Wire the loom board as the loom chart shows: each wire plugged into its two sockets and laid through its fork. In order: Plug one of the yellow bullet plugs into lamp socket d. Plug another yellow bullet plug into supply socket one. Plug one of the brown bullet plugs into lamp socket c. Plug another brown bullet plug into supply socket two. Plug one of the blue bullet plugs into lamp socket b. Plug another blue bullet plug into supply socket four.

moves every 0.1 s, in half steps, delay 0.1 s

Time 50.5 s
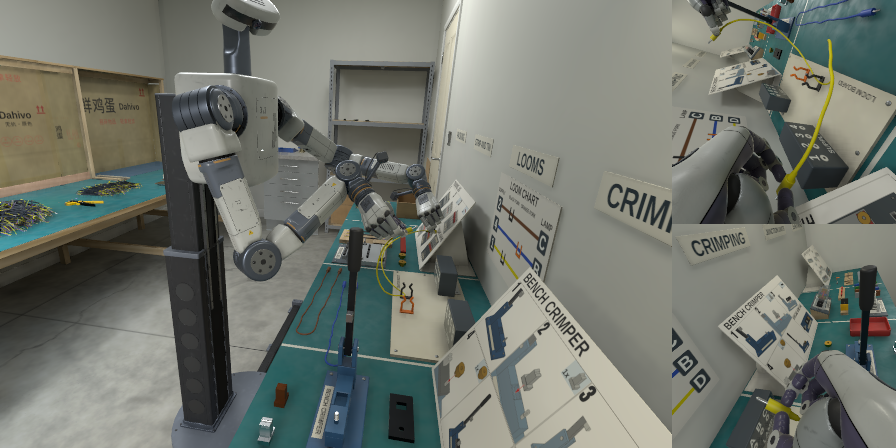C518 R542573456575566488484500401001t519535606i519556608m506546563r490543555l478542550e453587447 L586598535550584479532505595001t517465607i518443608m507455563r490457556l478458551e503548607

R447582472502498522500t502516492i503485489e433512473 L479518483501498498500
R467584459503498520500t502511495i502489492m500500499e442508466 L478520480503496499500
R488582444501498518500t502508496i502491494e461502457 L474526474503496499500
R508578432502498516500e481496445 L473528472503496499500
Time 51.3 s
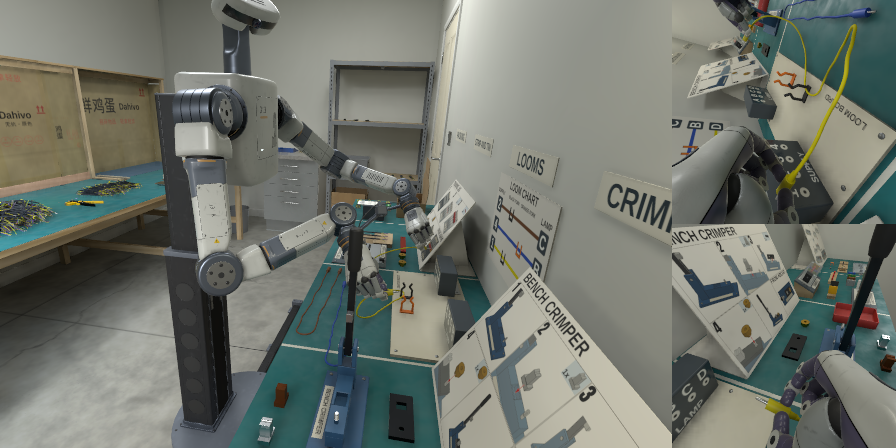C518 R533607437555583493488499401001t519535606i519556608m506546562r490543555l478542550e436588432 L576609525552584484527501596001t517465607i518443608m507455563r490457556l478458551e500552607

R546542465500500511500t502516492i503485490 L491532484
R551536475501498509500t502517491i504484488 L501530486
R554530483503498508500 L510530491
R556526488503500508500e559486493 L513528494
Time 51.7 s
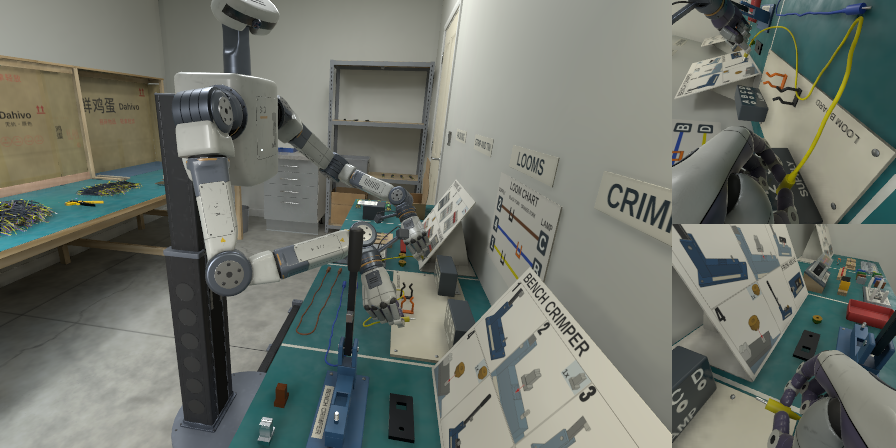C518 R542617428549587493489499401000t519535607i519556608m506546563r490543555l478542550e444587430 L574615522553584486525500597001t517465607i518443608m507455563r490457556l478458551e499555604

R558522491501500509500e567478484 L513524499
R554520489499498508500e558480491 L512518498
R542516491500498504500e542486504 L510514497
R527512496501500503500e527490507 L507510499
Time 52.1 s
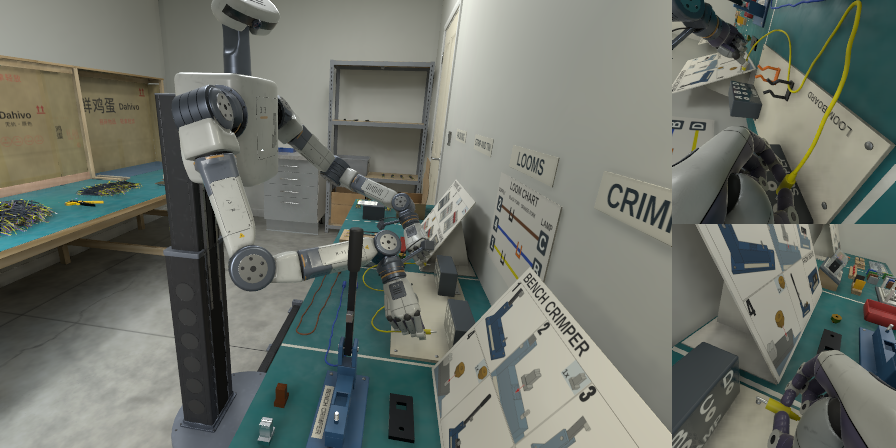C518 R554622426543590494489499401000t519535607i519556608m506546563r490543555l478542550e457583429 L577621521553584486526500597001t517465607i518443608m507455563r490457556l478458551e500558600

R514504497t502515492i503485489
Rt502511495i503489493m500500499
Rt501507497i502492495
hold
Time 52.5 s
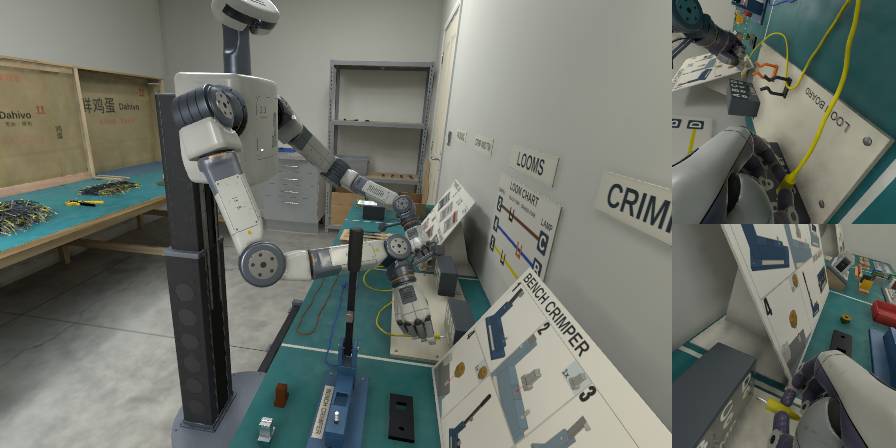C518 R558624425542591495489499401000t519535607i518556608m506546563r490543555l478542550e461582430 L578622521553584486526500597001t517465607i518443608m507455563r490457556l478458551e501558599

L500502500500498500500
R503500499i501491494 L504502500500494500500
R507500499499500502500 L509502499500490500500
R511500500 L511502500501488498500
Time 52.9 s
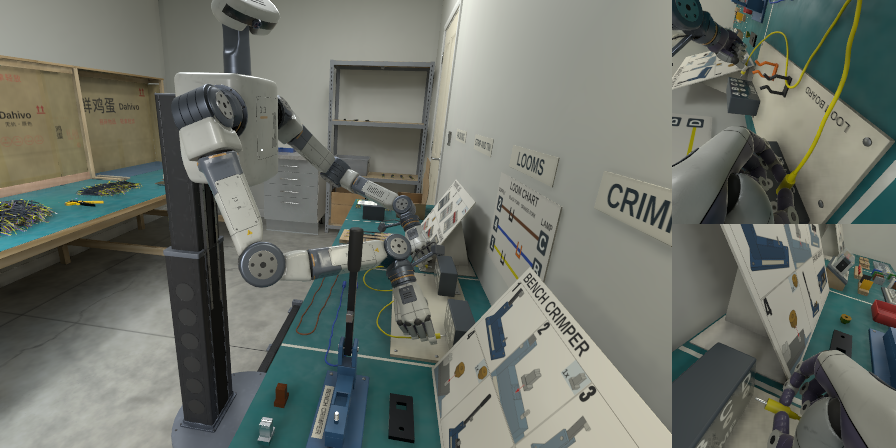C518 R558624425542590495489499401001t519535607i520556608m506546562r490543555l478542550e461582430 L578622521553584487524500597001t517465607i518443608m507455563r490457556l478458551e501558599

R511500500 L511502500
R509500499 L509500499
R507498499 L509500499
R507500499 L507500499
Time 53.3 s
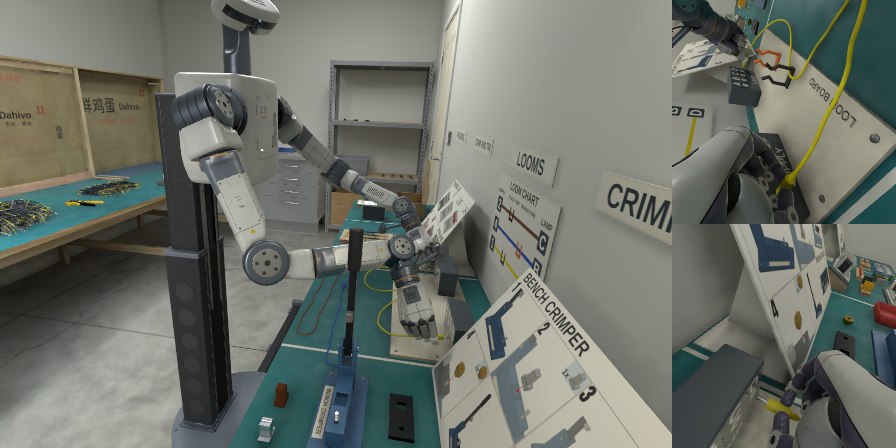C518 R560624425541591495489499401001t519535607i519556608m506546562r490543555l478542550e463581430 L581623521554584490518500598001t517465607i518443608m507455563r490457556l478458551e501558598

R505500498 L505498498
R505498498 L505498498
L505500498
R504498500502500501500 L505500498
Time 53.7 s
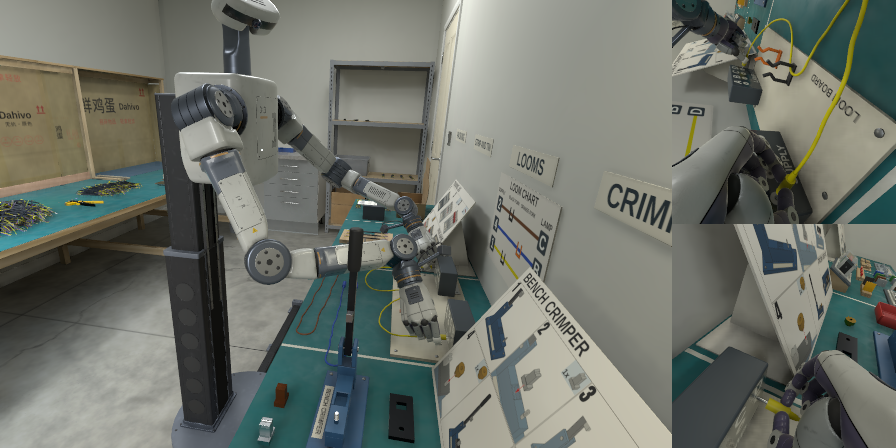C518 R561624424541591495489499401001t519535607i519556608m506546562r490543555l478542550e464580431 L582622521554584490518500598001t517465607i518443608m507455563r490457556l478458551e502558597

hold
hold
Rt501510496i502490494m500500501
Rt502511494i503489492
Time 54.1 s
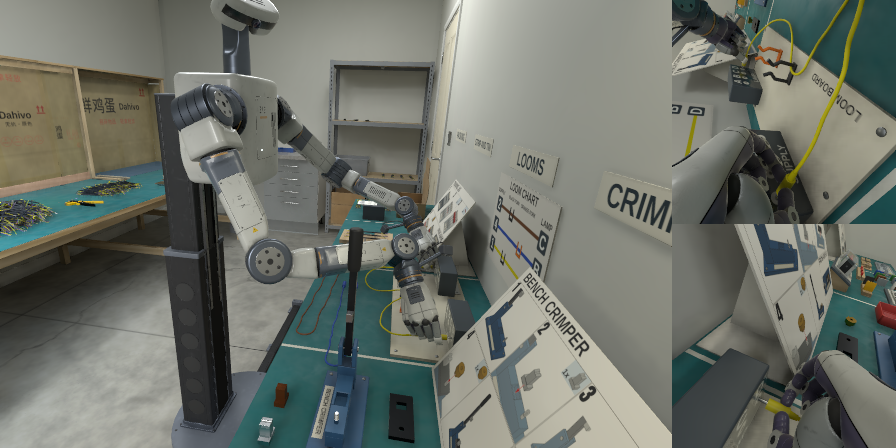C518 R562624424541591495489500401001t519535607i519556608m506546562r490543555l478542550e464580431 L582622520554584490518500598001t517465607i518443608m507455563r490457556l478458551e502558597

Rt502515492i503486490r500500501l501500501 L504500500t503479486i504518488
R506500500t502519489i504483487 L509500499500500496500t503478485i504519487
R511498500501502498500t503521487i505481485 L511498500498502488500t503478484
R511498500 L513500501496502479500
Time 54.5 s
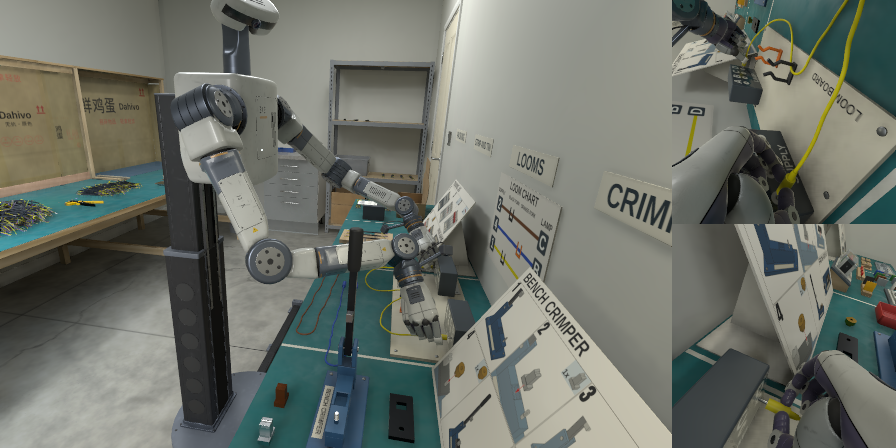C518 R562624424541591495489500401000t518536607i519556608m506546563r490543556l478542551e465580431 L582622520555583490519500598001t518465607i519443608m507455563r490457556l478458551e502559597

L513500501494500472500
R511500500499502497500r500500499 L511502500493498469500
R511500500500506496500 L511502500493496469500
R513498501500506496500 L513502501495496474500
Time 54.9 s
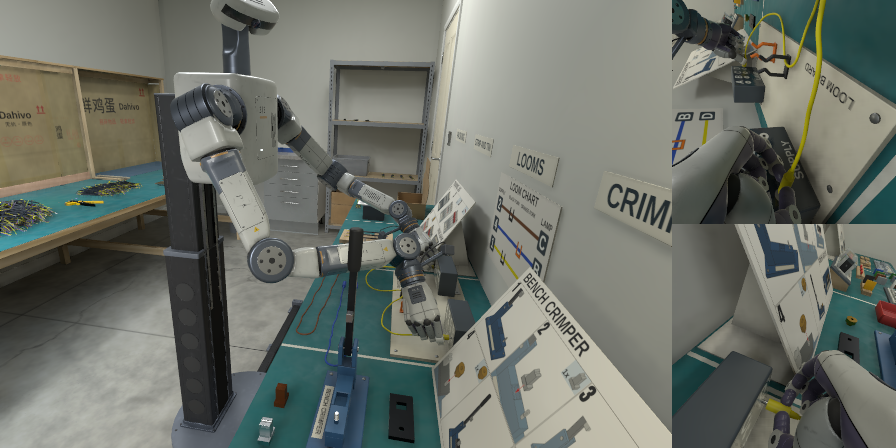C518 R563623424542591495487500401000t518536606i519556608m506546563r490543556l478542551e465580431 L584622520569571487519500598001t520464606i519442608m507455563r490457556l478458551e497562599

R515498500499506497500 L515502500497498480500
R516498498499504497500 L517498500498498488500e498502499
R513496499 L517496500
R514498501 L516498502
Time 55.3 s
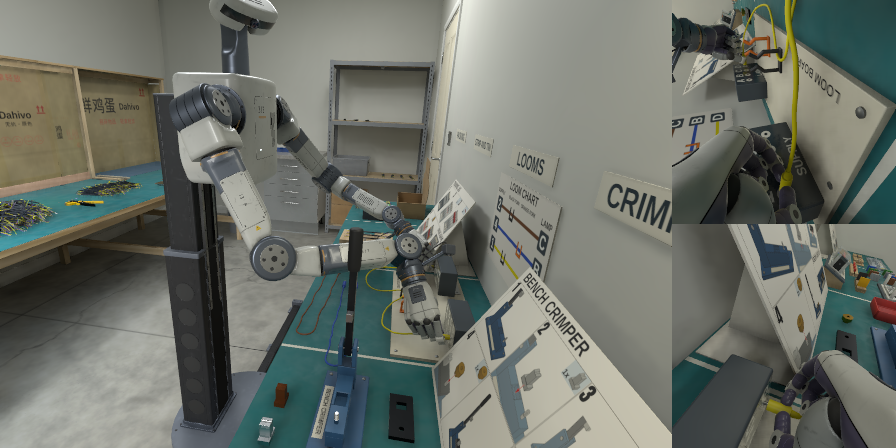C518 R564623424544590493483500401000t517536606i518556608m506546563r490543556l478542551e467579433 L584622520578561486518500598001t520464606i519442608m507455563r490457556l478458551e494564599

R514502503 L517502505
R514504501 L518506503
R514506497 L518508499
R513504494 L517504496t500479486i504520487
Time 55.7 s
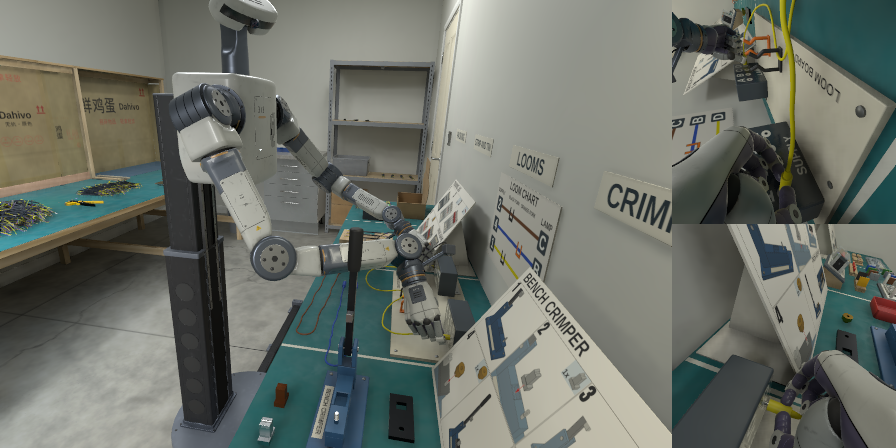C518 R564623424544589492483500402000t517536606i518556608m506546563r490543556l478542551e467579433 L584622520578560486518500598001t520464606i519442608m507455563r490457556l478458551e494564599

R514500493 L517502494
R515496495 L519498497
R515494500 L519496501
R516498502 L520498504
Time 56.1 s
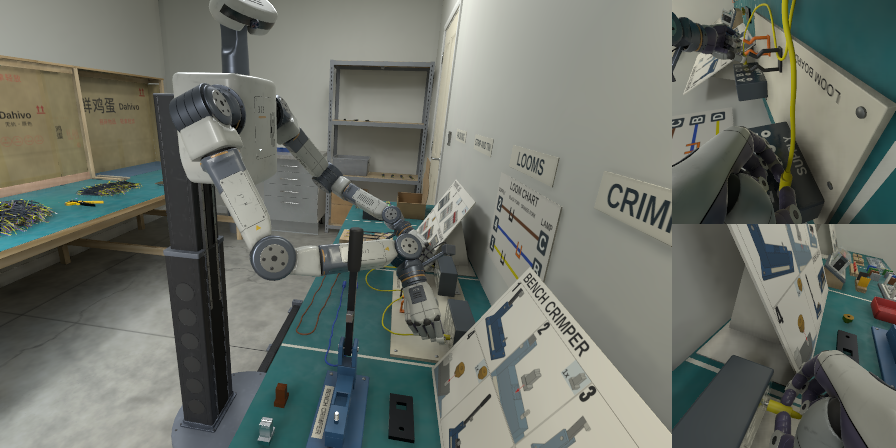C518 R564623424544589492483500401000t517536606i518556608m506546563r490543556l478542551e467579433 L584622520578561486517500598001t520465606i518442608m507455563r490457556l478458551e494564599

R517502505 L522502504
R517506500 L521504502
R517506496 L520508499
R516502493 L521504496
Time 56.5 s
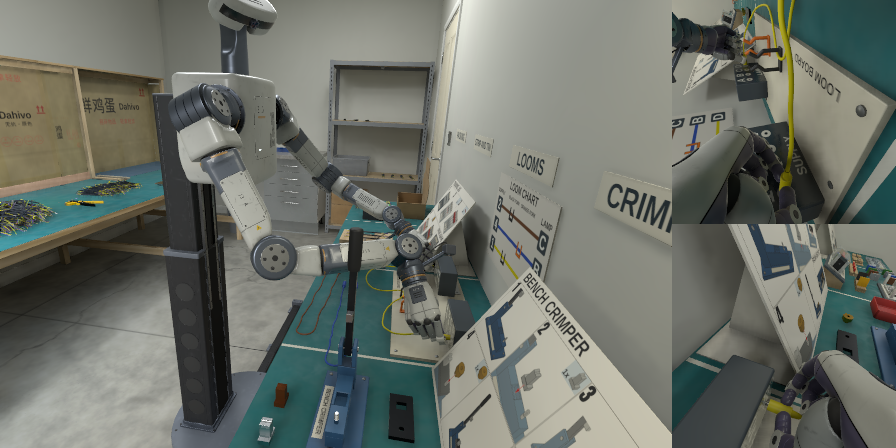C518 R564623424544589492483500401000t517536606i518556608m506546563r490543556l478542551e467579433 L584622520578560486518500598001t520464606i518442608m507455563r490457556l478458551e494565599

R516500491 L520502493
R517496494 L521498496
R518494499 L523496501
R516498502 L525498503
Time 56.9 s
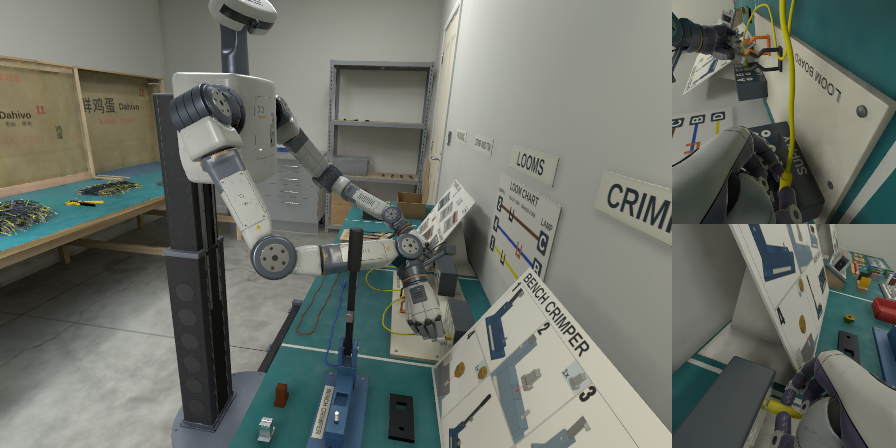C518 R565623424544589493483500401000t517536606i518556608m506546563r490543556l478542551e467579433 L585622520578561486517500598001t520465606i518442608m507455563r490457556l478458551e494564599

R516502504 L524502505
R513506501 L518508503
R512506496 L516510498
R513504494 L515508495
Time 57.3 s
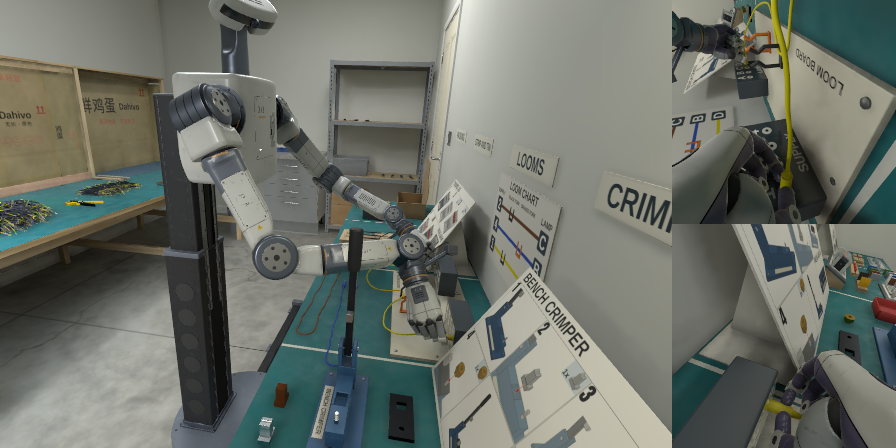C518 R565623424544589492483500401000t517536606i518556608m506546563r490543556l478542551e468579434 L586621520579560486517500598001t519464606i518442608m507455563r490457556l478458551e494565598

R514502493 L513506494
R513500494 L514504497
R514500497 L515504500
R513500499
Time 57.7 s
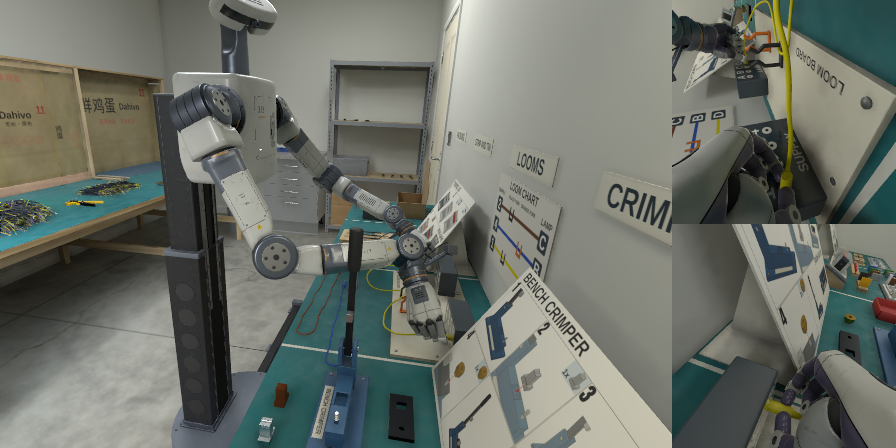C518 R565623424544589492483500401000t517536606i518556608m506546563r490543556l478542551e468579433 L586621520579560486517500599001t519464606i518442608m507455563r490457556l478458551e495565598

hold
L513504501
hold
L511504500
R507500499t506520488 L506506500t502479487i505520486
R503500499 L501506503
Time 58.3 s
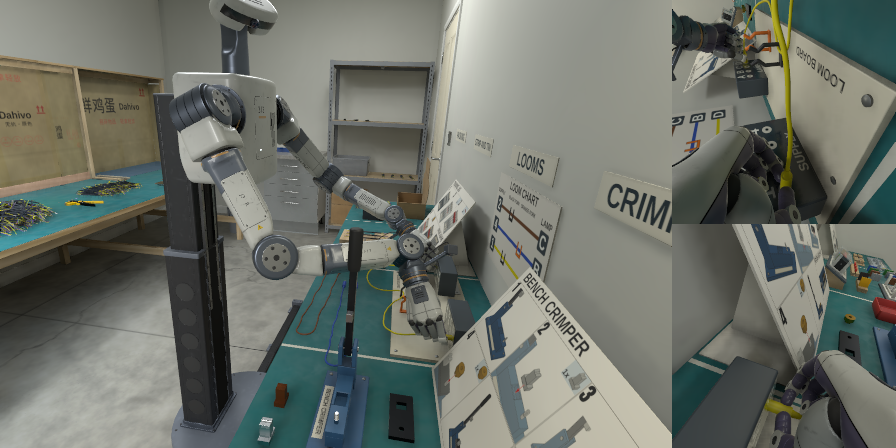C518 R565623424544589492483500401000t517536606i518556608m506546563r490543556l478542551e468579434 L586621520579560486517500598001t519464606i518442608m507455563r490457556l478458551e495565598

R497500501 L497506503
R496500500 L494506504
R496500500
Rt504519489i504482487
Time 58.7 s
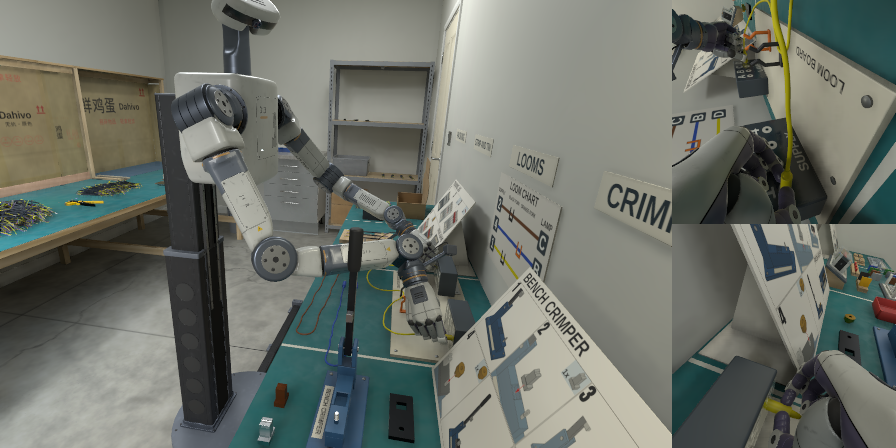C518 R565623424544589493483500401000t518536606i519556608m506546563r490543556l478542551e467580433 L586621520579560486517500599000t519464606i518442608m507455563r490457556l478458551e494564599

Rt504516491i504485489m500500499
Rt504518490i504483488
R497500501t503514492i503486490 Lt501484490i503516489
Rt501505498i501495497m500500501 L497504501500500500500t500494497i501506497
Rt500499500i500501500m500500501 L500502500t500501500i500499500
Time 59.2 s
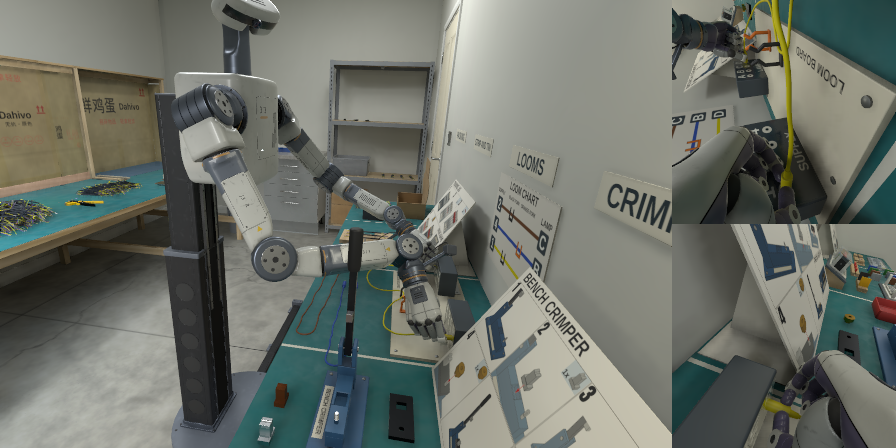C518 R564623424544589493483500401000t519536607i519556608m507546562r490543556l478542551e467580433 L586621520579560486517500599000t519464606i519442609m507455563r490457556l478458551e494564599

R500500500t499496501i499503500 Lt500504501i499497500
Rt499494501i499505500 L502500501t500506501i499495500
R500498500t499492501i499509499m500499505r500498504l500500503 L500498500t500508500i499492499m500501505r500502503l501502504
R497492501500498500500t499496500i499506500m500498507r500499504l500499503 L498492499t499504500i499495500m500502507r500503504l500501503
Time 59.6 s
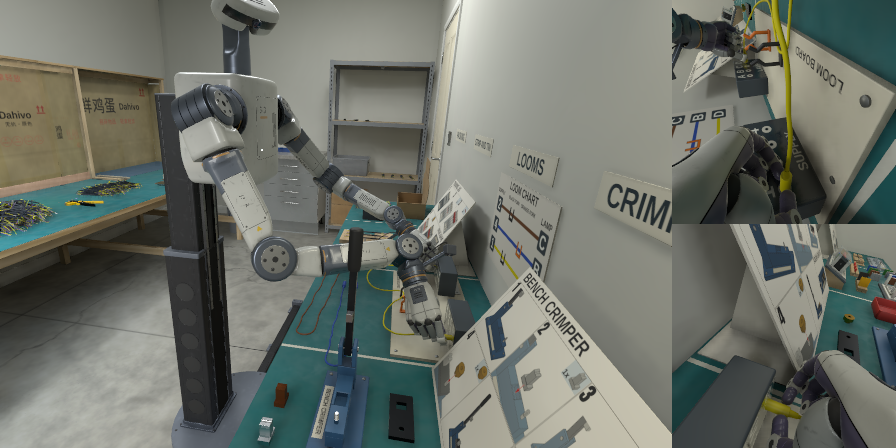C518 R564623424544589493483500401007t518531607i518561608m506545563r490543556l478542551e467580433 L586621520579560486517500599007t519469607i518438608m507455563r490457556l478458551e494565599

R493484501t500499499i500503500m500498507r500498507l501498506 L493484501i500498500m500501507r500502506l501502506
R488476502t500501499m500500506l500499503 L490478503t499499500m500500506l501501503e503484520
R484462502m500500504r500501503l500500503e493500486 L490478503l500500503
R477450504r500500502l500500502e490502483 L494480504r500500502l500500502
